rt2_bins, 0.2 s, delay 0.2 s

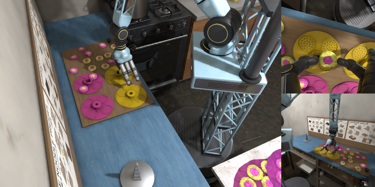R 552 -24 63, -2 2 -100, -67 74 2, 48, tips 0 -38 160, 30 115 165, 0 34 160, -30 112 166. Base. Camera 294 915 947, 11 -66 -75, -99 -15 -1

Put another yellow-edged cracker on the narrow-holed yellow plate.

0 125 159 126 128 127 103 181 128 128 128 128 128 128 128 128 128 128 128 128 128 128 128
